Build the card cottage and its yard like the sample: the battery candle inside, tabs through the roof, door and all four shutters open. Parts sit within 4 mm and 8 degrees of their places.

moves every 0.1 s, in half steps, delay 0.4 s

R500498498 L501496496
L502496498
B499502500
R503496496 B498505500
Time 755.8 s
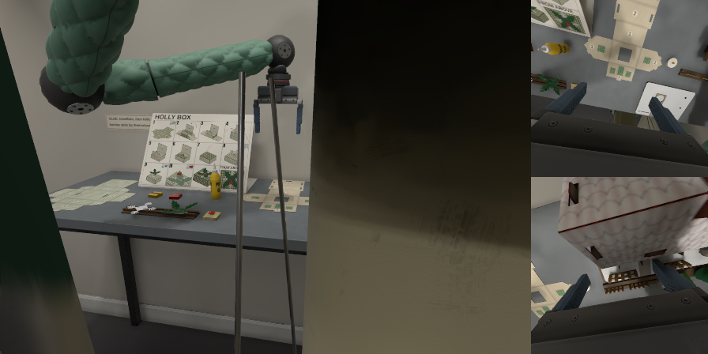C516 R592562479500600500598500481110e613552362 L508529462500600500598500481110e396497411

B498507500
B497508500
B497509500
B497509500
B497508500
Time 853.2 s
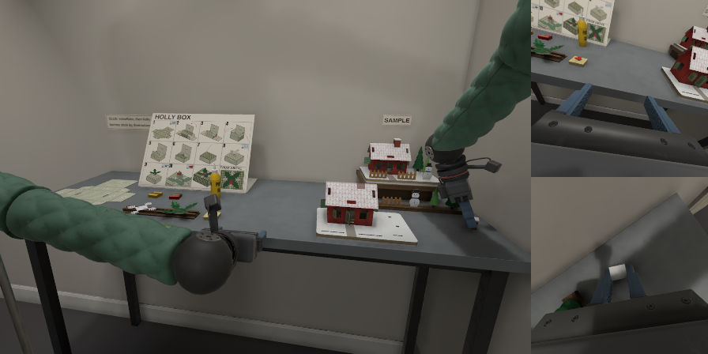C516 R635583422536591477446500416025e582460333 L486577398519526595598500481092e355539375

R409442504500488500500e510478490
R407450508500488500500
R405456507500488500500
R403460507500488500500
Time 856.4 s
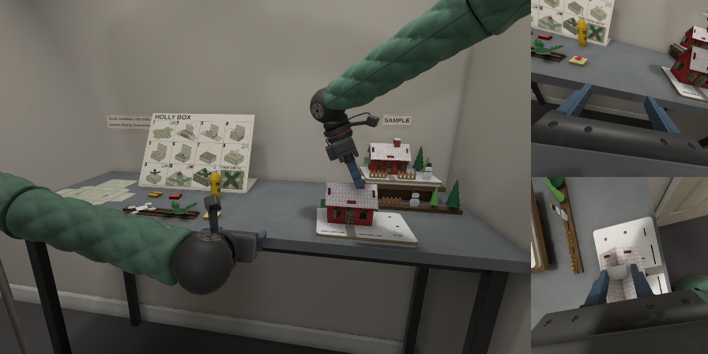C516 R561558428541591492481500402038e586449331 L486577398519526595598500481092e355539375

R516450530503500515500
R533460558505500526500
R545482579506500532500
R548508583506500532484e482516539
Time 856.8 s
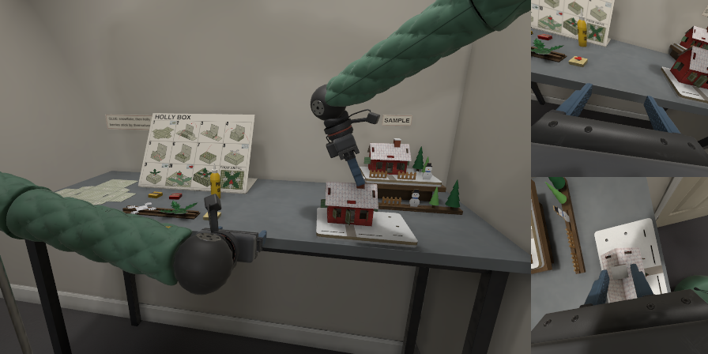C516 R561553428540591492481500402038e587446330 L486577398519526595598500481092e355539375

R545532581506500530500e475524552
R540548573507500528500
R529566557505500524500
R523578539505500517500
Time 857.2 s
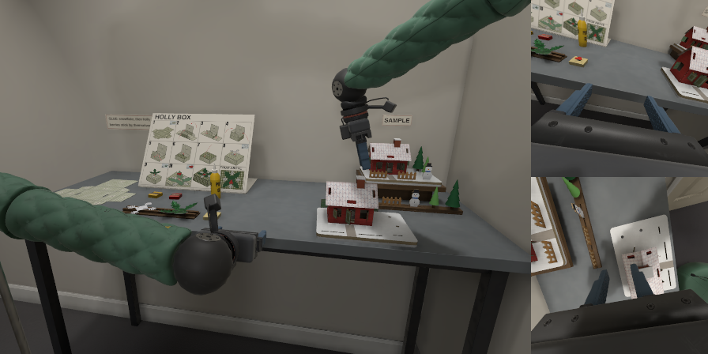C516 R570550443521598495481499402038e586446332 L486577398519526595598500481092e355539375

R512570521504500511500
R504552509
R498526500502500502500
R496508499502500500500
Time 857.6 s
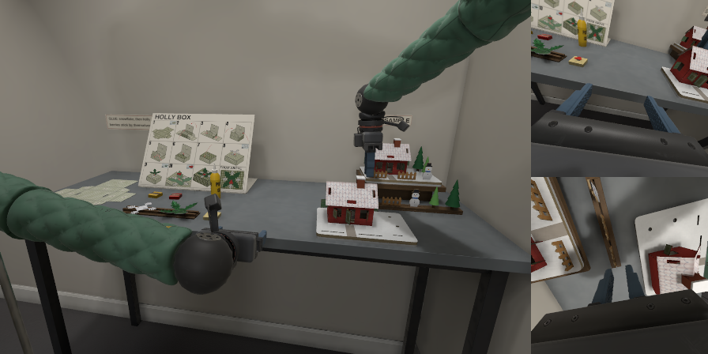C516 R578564456503600498481499402022e580455341 L486577398519526595598500481092e355540375

hold
hold
R498514498
R498534500e476522530
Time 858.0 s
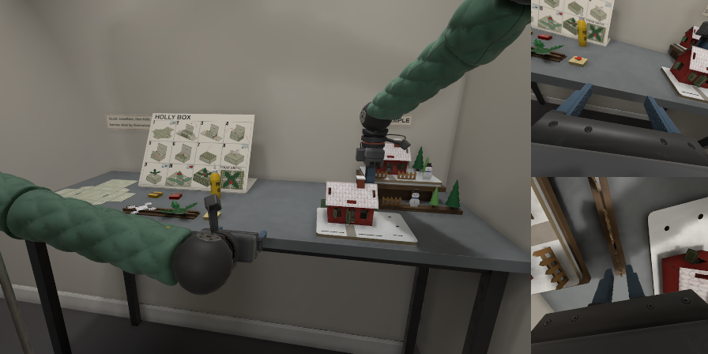C516 R579571458500600500481500402022e578459343 L486577398519526595598500481092e355540375

R498542500e472528527
R498532502e474528525
R499518496
hold
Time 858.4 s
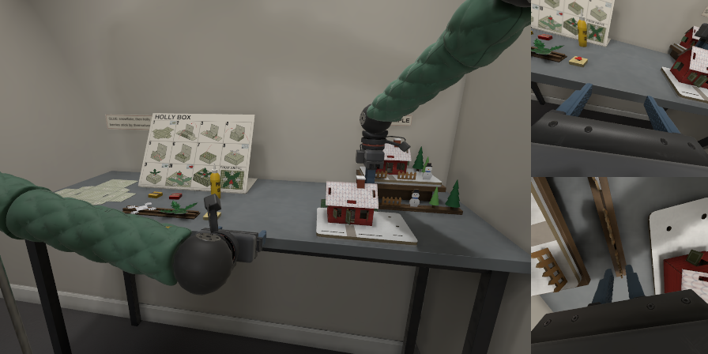C516 R579575458500600500481500402022e576461345 L486577398519526595598500481092e355539375

R498496498
hold
R496496499502498500478
hold
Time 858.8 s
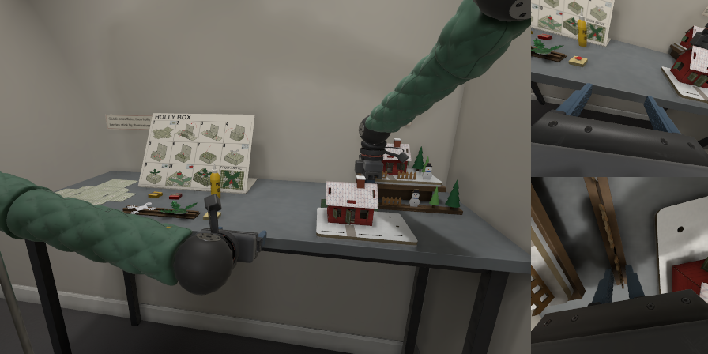C516 R579580458500600500481500402022e575463346 L486577398519526595598500481092e355539375

R498496498500500500500
hold
hold
hold
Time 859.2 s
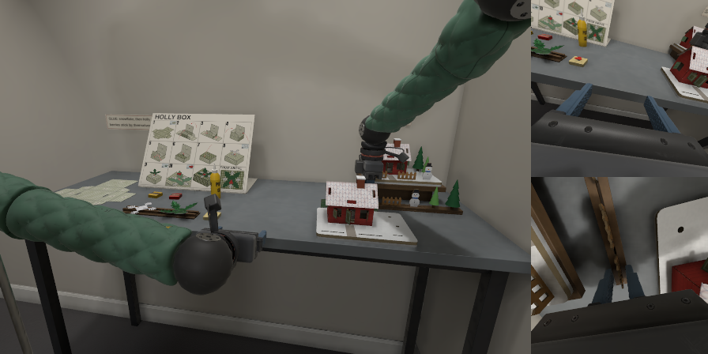C516 R579580458500600501481501402021e575463346 L486577398519526595598500481092e355539375

R496484497
R496466497
R495438495500500498500
R490412488
R482398478502500498500e526456475
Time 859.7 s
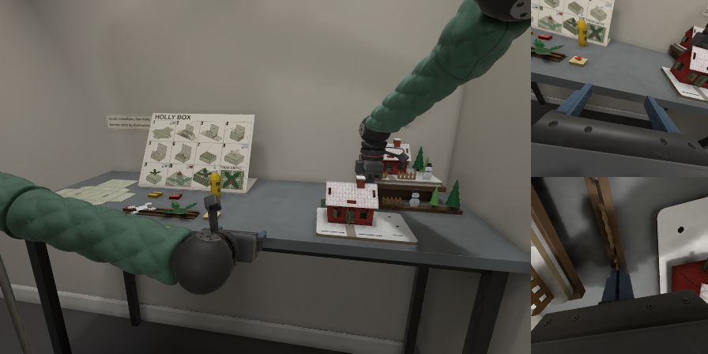C516 R579580458500600500481500402003e575463346 L486577398519526595598500481092e355539375

R474394466503500496500e530450463
R464402454505500497500e530460453
R453414441505500497500e530464445
R445430430505502497500e526470442
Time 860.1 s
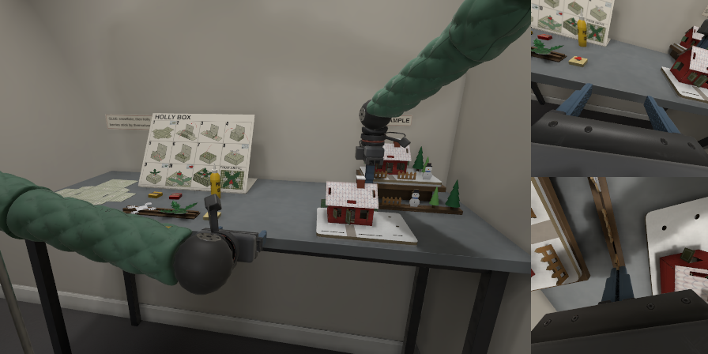C516 R577564456501600501481502402003e581454339 L486577398519526595598500481092e355539375

R438450422505502495500e521480445
R433470417505500495500e520482443
R430490412505500495500
R432508413505500495500
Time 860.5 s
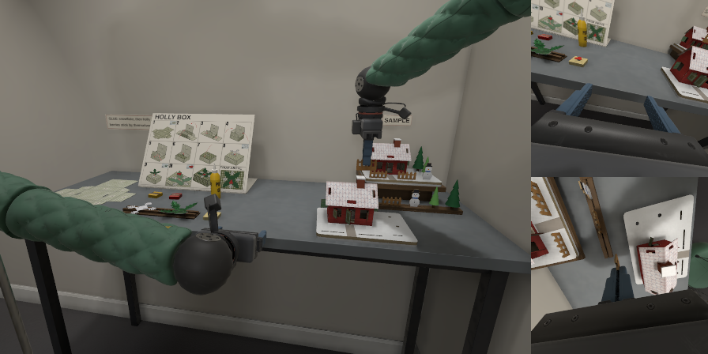C516 R570548446504600505481506402003e587446329 L486577398519526595598500481092e355539375

R434528415505500495500
R438548422505500495500
R446566432505500495500
R456582444505500497500e493530505
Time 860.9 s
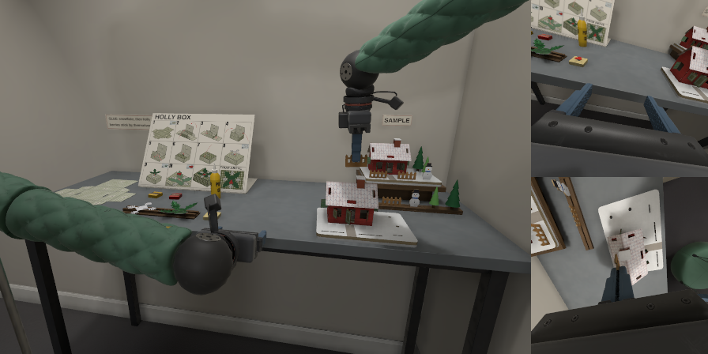C516 R555543427509599510481511402003e592442312 L486577398519526595598500481092e355539375

R466594458503500496500e491536516
R477586473503500496500e487540522
R485570483e487536522
R494540491e493518515
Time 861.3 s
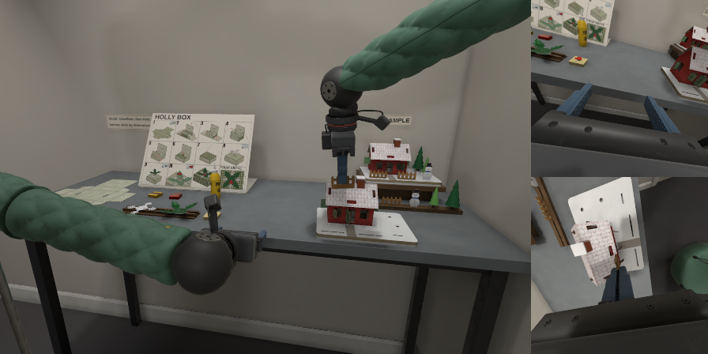C516 R543557412512598514481516403003e593446307 L486577398519526595598500481092e355539375

R495516495e496510509
hold
hold
hold
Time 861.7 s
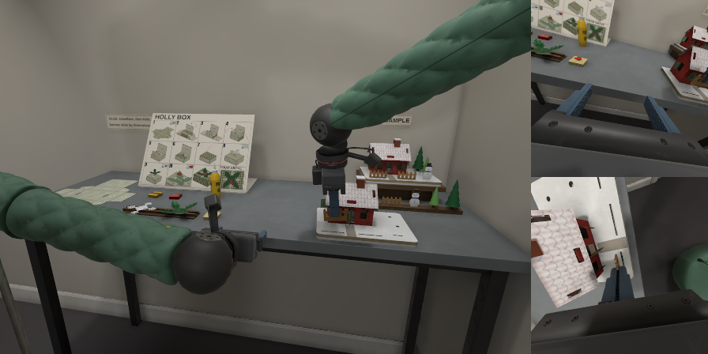C516 R541572409514598515482517403003e591451310 L486577398519526595598500481092e355539375

R498508500
R496520501
R496520499
R498512500
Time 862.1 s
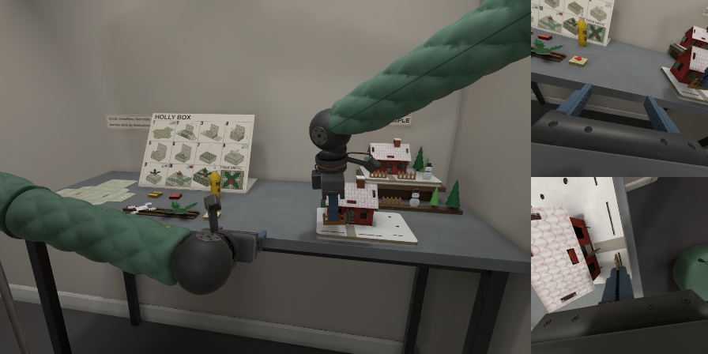C516 R540573408514598515482517403003e591452310 L486577398519526595598500481092e355539375

R497504495
R495500493
R491500494
R488498498
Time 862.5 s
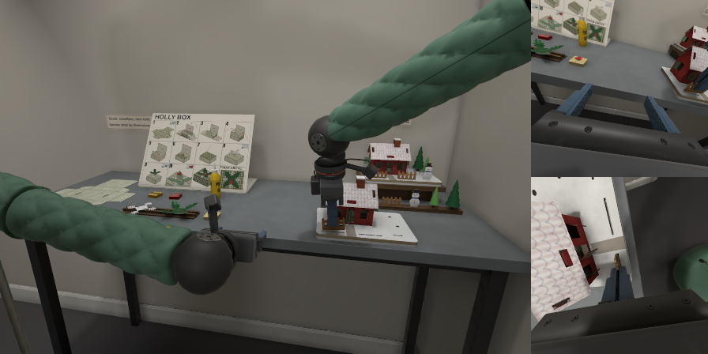C516 R540577409514598515482517403003e590454312 L486577398519526595598500481092e355539375

R490500500493500507500
R496502501483500515500
R500502502480500518500
R501500504482498519500
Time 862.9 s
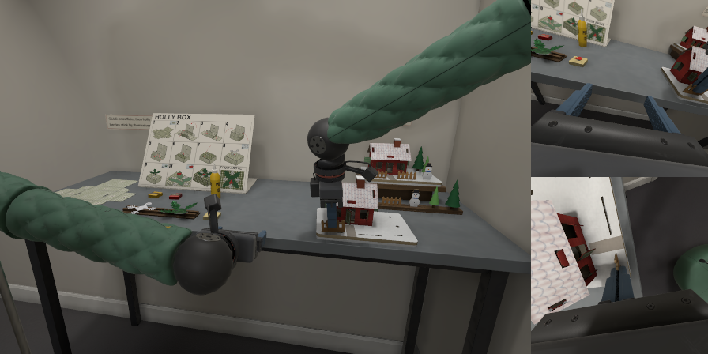C516 R539578408514598515482517403003e590454311 L486577398519526595598500481092e355539375

R502500502487498512500
R502502500495500503500
hold
hold
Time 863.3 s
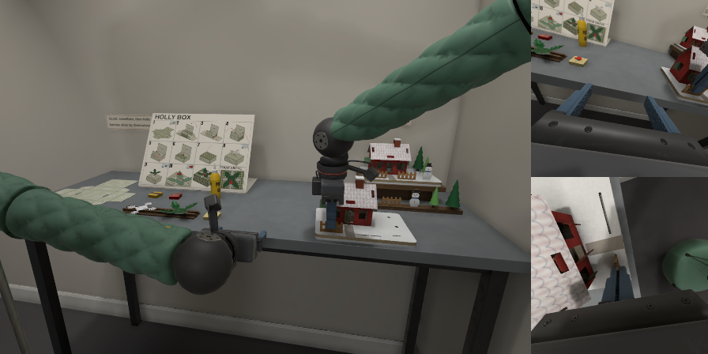C516 R539579408504600504481504402003e589455314 L486577398519526595598500481092e355539375

hold
hold
hold
R500498498
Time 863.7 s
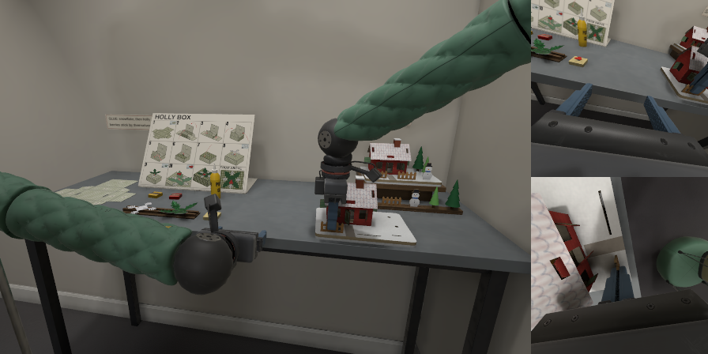C516 R539580409500600500481500402003e589455315 L486577398519526595598500481092e355539375

hold
hold
hold
R498496498500500500519
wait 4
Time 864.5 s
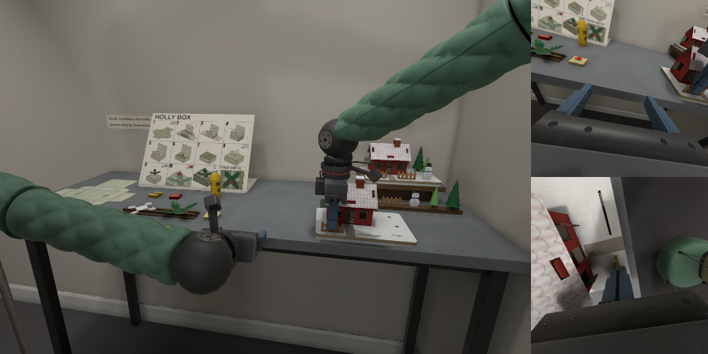C516 R540580409500600500481500402003e589455315 L486577398519526595598500481092e355539375

hold
R498484500
R500460500e504484501
R505432505e509470494
R514406511e511466488
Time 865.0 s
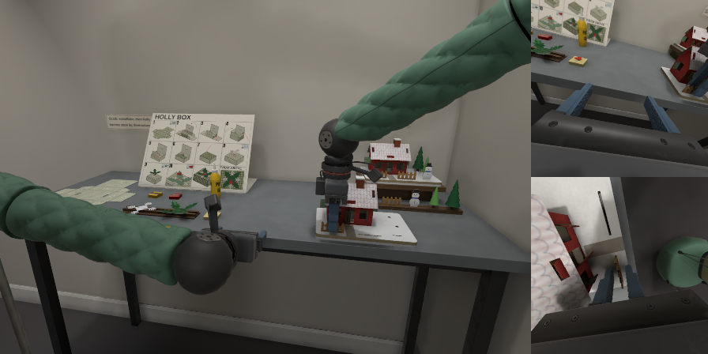C516 R540580409500600500481500402022e589455315 L486577398519526595598500481092e355539375

R526396522e511464488
R542402533e507468495
R554416546e503476505
R565432554e498486518
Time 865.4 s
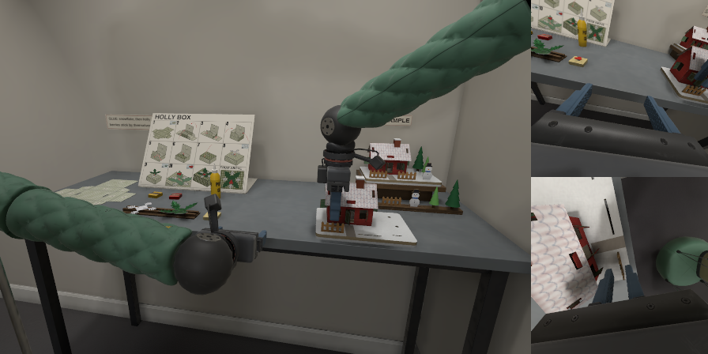C516 R541568410500600500481500402022e591449312 L486577398519526595598500481092e355539375

R573448562e497490526
R579462565e493498535
R581476565e489506543
R582488568e486512550
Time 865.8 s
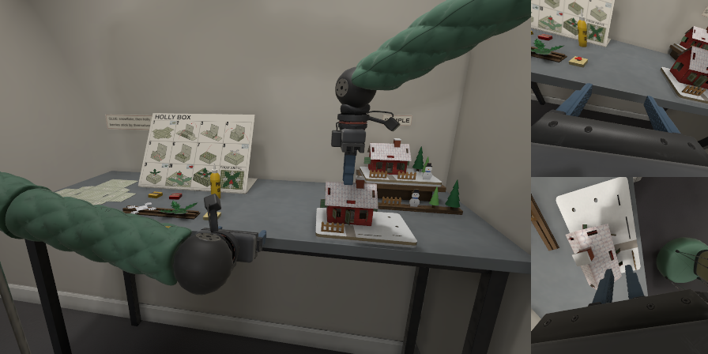C516 R551551418500600500481500402022e592444310 L486577398519526595598500481092e355539375

R582502570e481518562
R581516565e477524565
R575534562e471532572
R572550559e465538581
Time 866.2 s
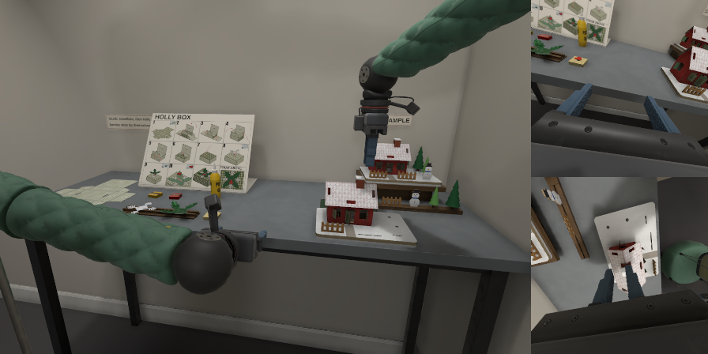C516 R570545434499600500481500402022e591442318 L486577398519526595598500481092e355539375

R561568549
R549582539
R532582525
R516566511
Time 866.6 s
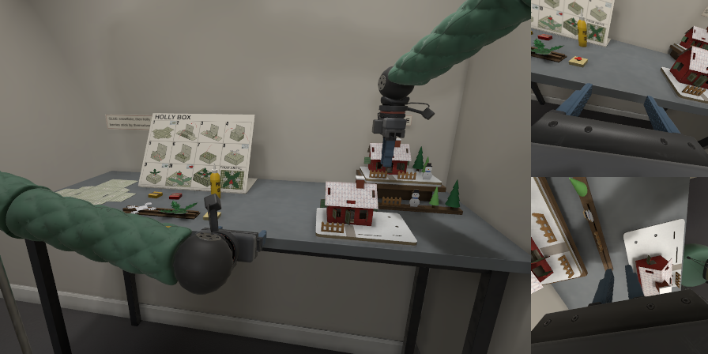C516 R587552447499600500481499402022e586447330 L486577398519526595598500481092e355539375

R505544503
hold
hold
hold
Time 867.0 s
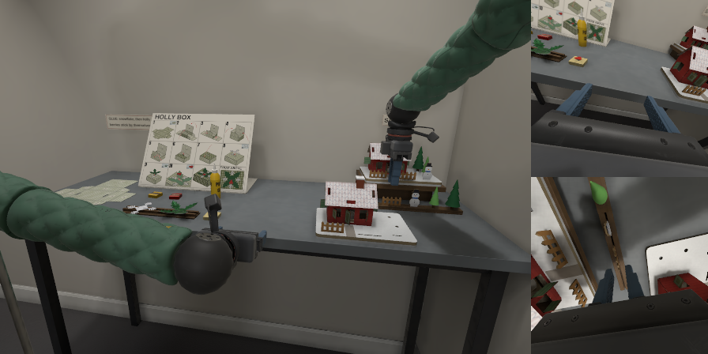C516 R596569454499600499481499402022e580457341 L486577398519526595598500481092e355539375

R498498500
R498498500
R498506500
R498524500
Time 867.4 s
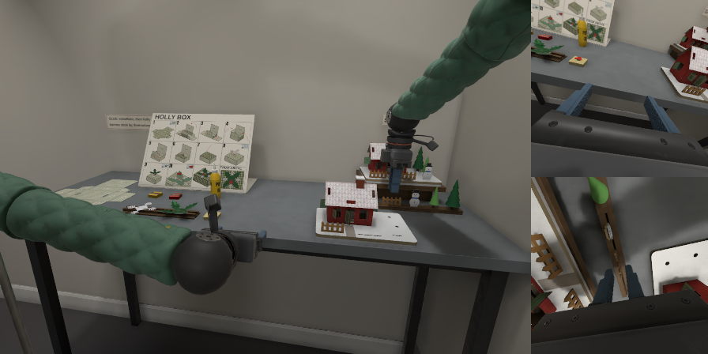C516 R596571454500600500481500402022e579458341 L486577398519526595598500481092e355539375

R498536500
R498538500e469530531
R498524498e476522530
R496508497
